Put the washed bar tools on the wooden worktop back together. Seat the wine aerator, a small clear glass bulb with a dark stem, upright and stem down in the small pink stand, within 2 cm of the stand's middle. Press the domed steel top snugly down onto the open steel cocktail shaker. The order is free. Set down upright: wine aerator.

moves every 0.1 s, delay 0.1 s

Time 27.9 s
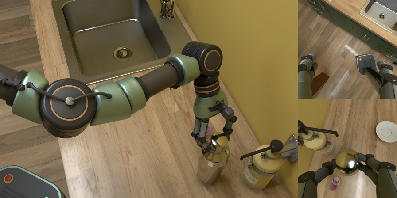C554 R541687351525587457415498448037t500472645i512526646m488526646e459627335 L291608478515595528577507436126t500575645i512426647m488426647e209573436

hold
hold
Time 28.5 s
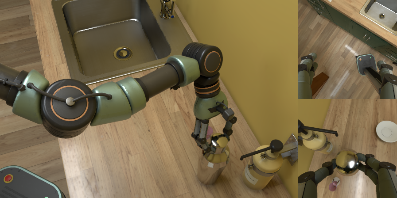C554 R541688351525587457415498448038t500472645i512527647m488527647e459627335 L291608478515595528577507436126t500575645i512426647m488426647e209573437

R498492500500499500500t500497500i500503500m500503500
R498484500500498500500t500496500i500503500m500504500
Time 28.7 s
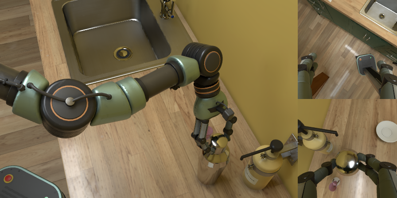C554 R541688351525587457415498448042t500470645i512529647m488529647e459627335 L291608478515595528577507436126t500575645i512426647m488426647e209573437

R498473500500497500500t500488500i500513500m500512500
R497466503500496500500t500481501i500521500m500519500
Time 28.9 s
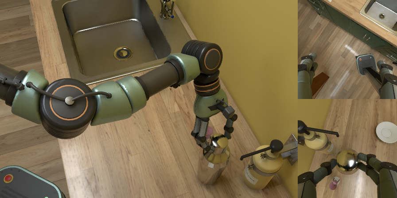C554 R541684351525587458416498446046t500467645i512531647m488531647e460623333 L291608478515595528577507436126t500575645i512426647m488426647e209573437

R491467515500492500500t500482501i500520500m500519500
R484474529500488500500t500488500i500512500
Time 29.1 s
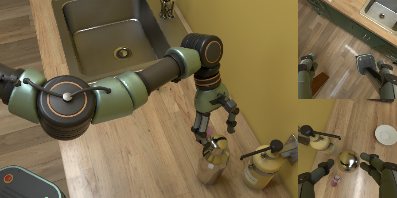C554 R541677353527587458418499443071t500455646i512544647m488542647e461616330 L291608478515595528577507436126t500575645i512426647m488426647e209573437

R478491541501483501500
R476504547501479501500
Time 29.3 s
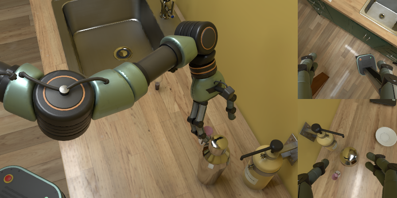C554 R538672360531587461424499435085t500448646i512551647m488550647e461613328 L291608478515595528577507436126t500575645i512426647m488426647e209573437

R477512546501476501500
R479512542501474500500m500501500
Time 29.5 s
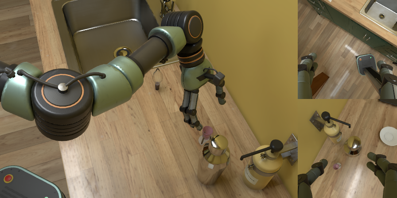C554 R533674370536587467435498424087t500447646i512552647m488551647e461616328 L291609478515595528577507436126t500575645i512426647m488426647e209573437

R481511537501474500500
R481510535500474501500
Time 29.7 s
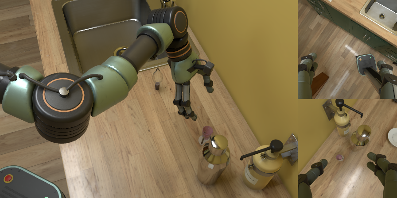C554 R529677379542587475451499413087t500447646i512552647m488551647e460616328 L291609478515595528577507436126t500575645i512426647m488426647e209573436

R482511533501474501500
R483511533501474501500
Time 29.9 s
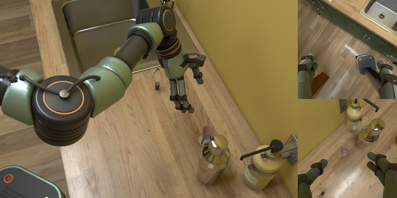C554 R525679387545588483468498405087t500447646i512552647m488552647e459619328 L291608478515595528577507436126t500575645i512426647m488426647e209573436

R484511532501475501500
R484512534501474501500
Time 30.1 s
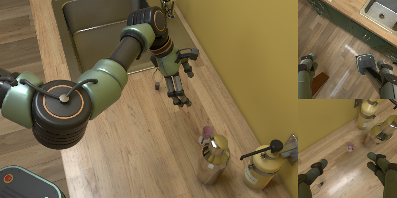C554 R522682393547588492486498401087t500447646i512552647m488552647e458623328 L291608478515595528577507436126t500575645i512426647m488426647e209573437

R484513534501474501500
R482515535500474501500
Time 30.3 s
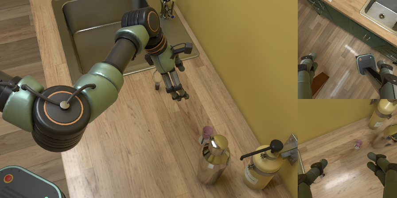C554 R519685401547588501504499400087t500447646i512552647m488552647e456628329 L291609478515595528577507436126t500575645i512426647m488426647e209573437

R482516537500475501500
R482517538500476501500
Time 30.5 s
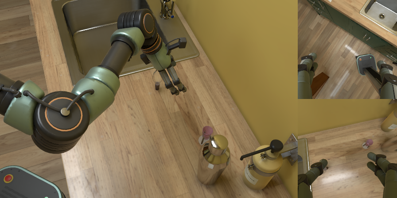C554 R515688409545589509523499403087t500447646i512552647m488552647e454636332 L291608478515595528577507436126t500575645i512426647m488426647e209573437

R482518538501477501500
R483517535500479501500
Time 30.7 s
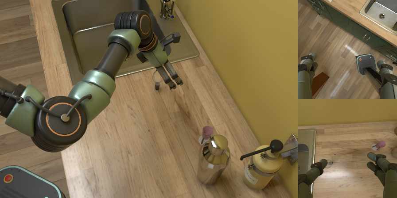C554 R511692417542589517539499408087t500447646i512552647m488552647e450644337 L291608478515595528577507436126t500575645i512426647m488426647e209573437

R485516530500482501500
R487513526500485501500
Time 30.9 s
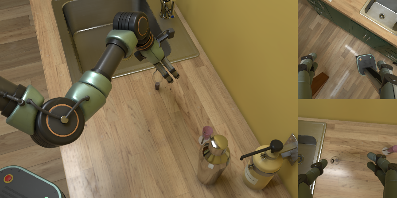C554 R508696425538590523552499415087t500447646i512552647m488552647e447649343 L291609478515595528577507436126t500575645i512426647m488426647e209573437

R490510519500489501500
R493508515500491501500
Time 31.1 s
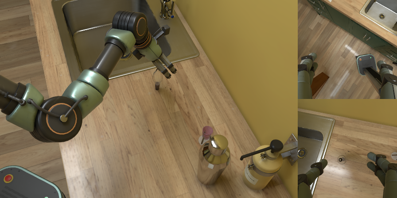C554 R506699430535590526560500420087t500447646i512552647m488552647e445652346 L291609478515595528577507436126t500575645i512426647m488426647e209573437

R496504508
hold
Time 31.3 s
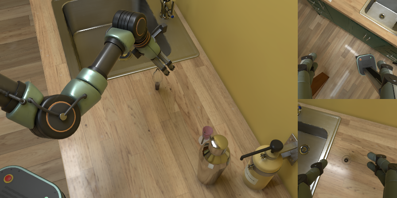C554 R504700433533590528565500424087t500447646i512552647m488552647e444653349 L291609478515595528577507436126t500575645i512426647m488426647e209573437

hold
hold
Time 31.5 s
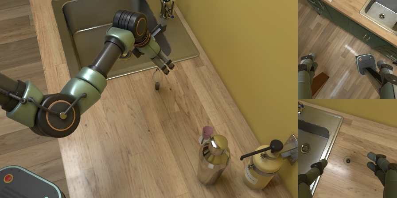C554 R504700433533590528565500424087t500447646i512552647m488552647e444653349 L291609478515595528577507436126t500575645i512426647m488426647e209573437

hold
R499508498t500505500i500497500m500496500
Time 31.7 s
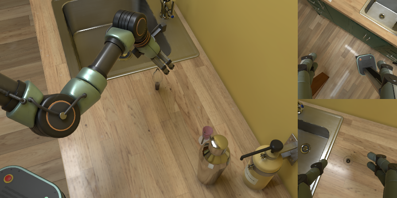C554 R504700433533590528565500424087t500447646i512552647m488552647e444653349 L291608478515595528577507436126t500575645i512426647m488426647e209573437

R499518498t500512500i500489500m500489500
R499528498m500488500
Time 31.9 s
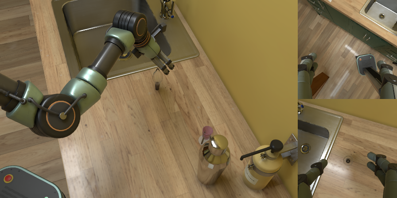C554 R504703433533590528565500424083t500449646i512550647m488550647e443654349 L291608478515595528577507436126t500575645i512426647m488426647e209573437

R499532498500500499500t500508500i500489500m500488500
R499531498t500504500i500496500m500495500
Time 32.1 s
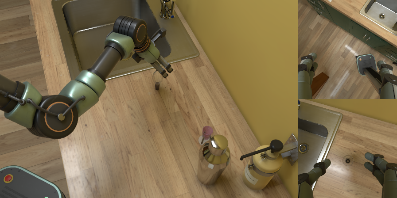C554 R504709433533590528565500424067t500457646i512543647m488542647e441657350 L291609478515595528577507436126t500575645i512426647m488426647e209573437

R499527499t500503500i500495500m500495500
R499519499t500504500i500495500
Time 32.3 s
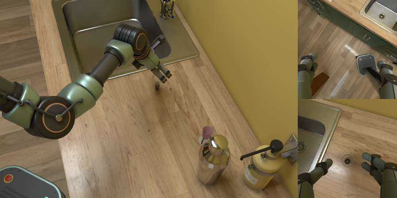C554 R504715433533590528565500424062t500459646i512540647m488538647e438659352 L291609478515595528577507436126t500575645i512426647m488426647e209573437

R499514499t500501500i500499500m500499500
R499507499t500508499i500494499m500493499
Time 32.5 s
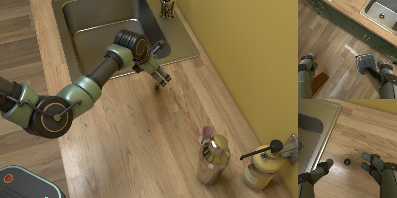C554 R504719433534590528565500424058t500462646i512537647m488536647e437660352 L291609478515595528577507436126t500575645i512426647m488426647e209573437

Rt500502500i500499500m500499500
Rt500508499i500493499m500494499
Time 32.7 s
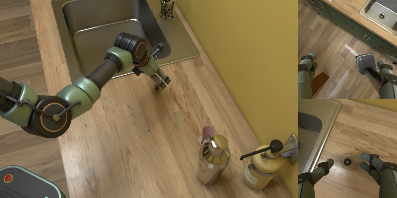C554 R504721433533590528565500424052t500465645i512535647m488534646e437660353 L291609478515595528577507436126t500575645i512426647m488426647e209573437

Rt500499500i500501500m500502500
Rt500503500i500496500m500496500
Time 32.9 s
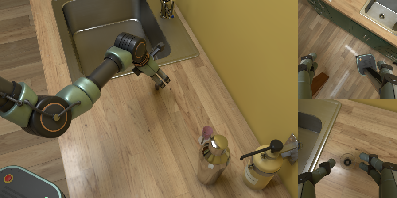C554 R504721433534590528565500424048t500467645i512533647m488532646e437660353 L291609478515595528577507436126t500575645i512426647m488426647e209573437

Rt500504500i500495500m500496500
Ri500495500
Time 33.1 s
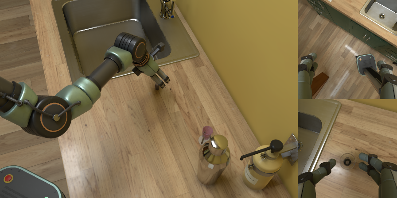C554 R504721433534590528565500424045t500468645i512531647m488531646e437660353 L291608478515595528577507436126t500575645i512426647m488426647e209573437

Rt500504500i500495500m500495500
Rt500504500i500495500m500496500
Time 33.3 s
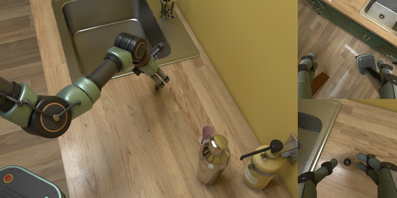C554 R504721433534590528565500424040t500471645i512528647m488528646e437660353 L291609478515595528577507436126t500575645i512426647m488426647e209573437

Rt500504500i500495500m500496500
Rt500504500i500495500m500496500
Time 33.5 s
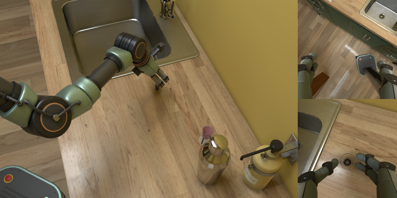C554 R504721433534590528565500424035t500473645i512525647m488526646e437660353 L291609478515595528577507436126t500575645i512426647m488426647e209573437

Rt500504500i500495500m500496500
Rt500504500i500495500m500496500
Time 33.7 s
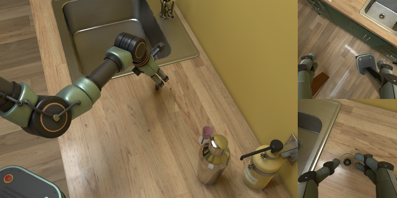C554 R504721433534590528565500424030t500476645i512522647m488523646e437660353 L291609478515595528577507436126t500575645i512426647m488426647e209573437

Rt500499500i500500499m500496500
Rt500501500i500499500m500501500
Rt500505499i500496499m500498500
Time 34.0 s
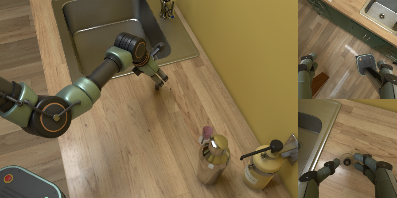C554 R504720433534590528565500424030t500475645i512522647m488522647e437660353 L291609478515595528577507436126t500575645i512426647m488426647e209573437

Rt500510497i500493498m500496498
Rt500508497i500493498m500495498
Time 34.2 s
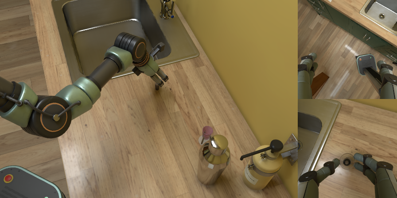C554 R504721433534590528565500424029t500476645i512522647m488523647e437660353 L291609478515595528577507436126t500575645i512426647m488426647e209573437

Rt500508498i500493498m500494498
hold
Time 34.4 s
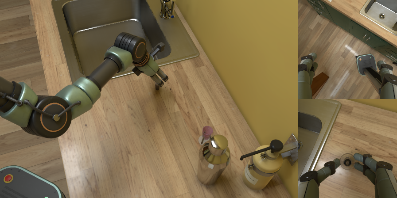C554 R504721433534590528565500424028t500477645i512522646m488522646e437660353 L291609478515595528577507436126t500575645i512426647m488426647e209573437

Ri500492498
Rm500494499
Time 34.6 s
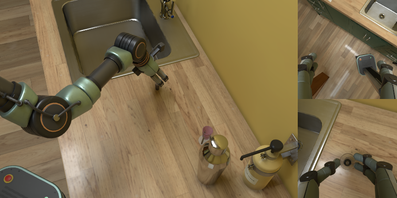C554 R504721433534590528565500424027t500477645i512522646m488522646e437660353 L291609478515595528577507436126t500575645i512426647m488426647e209573437

hold
R500498499t500509497
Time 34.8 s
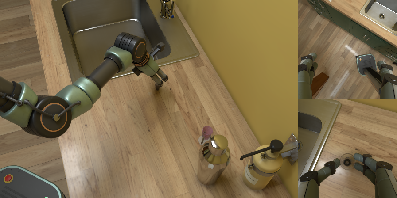C554 R504721433534590528565500424027t500477645i512521646m488522646e437660353 L291609478515595528577507436126t500575645i512426647m488426647e209573437

R500491499501501500500
R500482499501503500500m500494498
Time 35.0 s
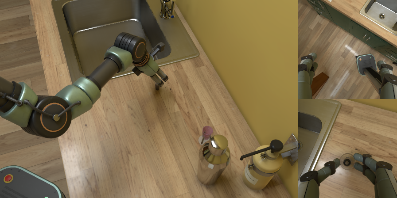C554 R504720433534590528565500424027t500477645i512521646m488522646e438659352 L291609478515595528577507436126t500575645i512426647m488426647e209573437

R499472499500506500500i500492498m500493498
R500464497500508500500
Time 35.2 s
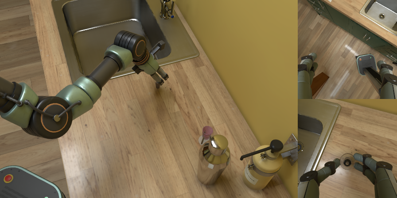C554 R504716433534590528563500422027t500477645i512521647m488522646e439658351 L291609478515595528577507436126t500575645i512426647m488426647e209573437

R505462486500512500500
R510468474500515500500
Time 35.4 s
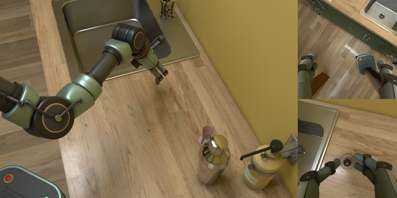C554 R504708432536590525557500418027t500477645i512521647m488522646e441656348 L291609478515595528577507436126t500575645i512426647m488426647e209573437

R514478465500518500500t500510497i500491498
R516488461500518500500m500492498
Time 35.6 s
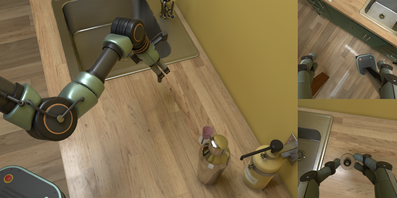C554 R507702426539590521547500412027t500477645i512521647m488522646e445651343 L291609478515595528577507436126t500575645i512426647m488426647e209573437

R517493460500519500500
R517495462500519500500i500491497
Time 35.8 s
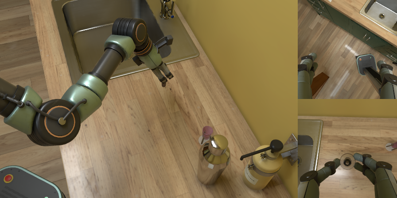C554 R511700417542590516535500406027t500477645i512521647m488521646e448646338 L291608478515595528577507436126t500575645i512426647m488426647e209573437

R516496464500519500500
R516495464500519500500
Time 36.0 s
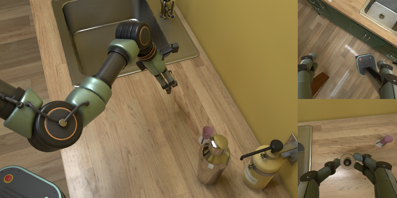C554 R514700410543590510522500402027t500477645i512521647m488521646e450642334 L291608478515595528577507436126t500575645i512426647m488426647e209573437

R517495465499518500500
R517496465499518500500
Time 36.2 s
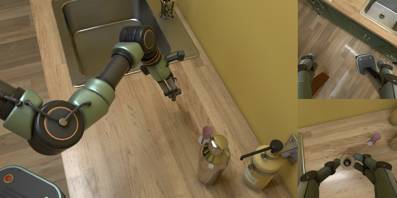C554 R518699402544590504508500400027t500477645i512521647m488521646e452638331 L291609478515595528577507436126t500575645i512426647m488426647e209573437

R516497468500517500500
R515498471500515500500
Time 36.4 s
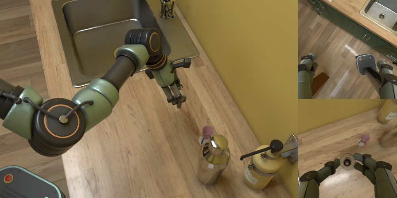C554 R521698395544590498496500400027t500477645i512521647m488521646e453634330 L291608478515595528577507436126t500575645i512426647m488426647e209573437

R514498476500513500500
R511498481500511500500
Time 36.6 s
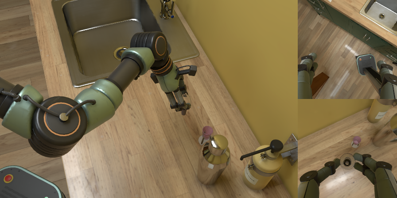C554 R525698390544590493485500401027t500477645i512521647m488521646e454632329 L291608478515595528577507436126t500575645i512426647m488426647e209573437

R509497486500509500500
R506498490500506500500
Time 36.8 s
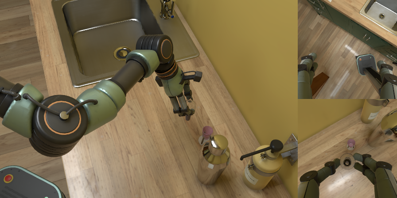C554 R527698386543590490478500402027t500477645i512521647m488521646e455631329 L291608478515595528577507436126t500575645i512426647m488426647e209573437

R503499494500504500500
hold
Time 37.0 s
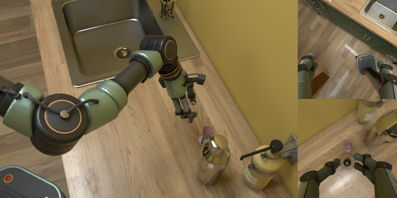C554 R529698384542590489474500403027t500477645i512521647m488521646e455631330 L291608478515595528577507436126t500575645i512426647m488426647e209573437

hold
R498498499
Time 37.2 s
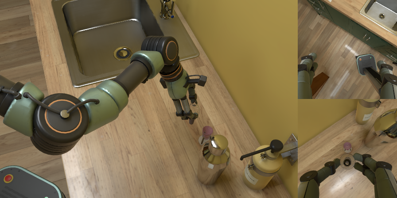C554 R529698384542590488473500404027t500477645i512521647m488521646e455632330 L291608478515595528577507436126t500575645i512426647m488426647e209573437

hold
hold
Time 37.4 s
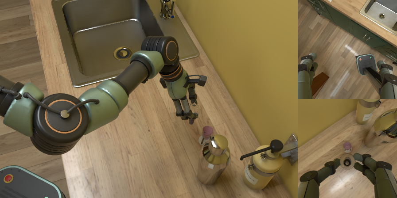C554 R529698384542590488473500404027t500477645i512521647m488521646e455631330 L291608478515595528577507436126t500575645i512426647m488426647e209573437

R505499498
R511499496
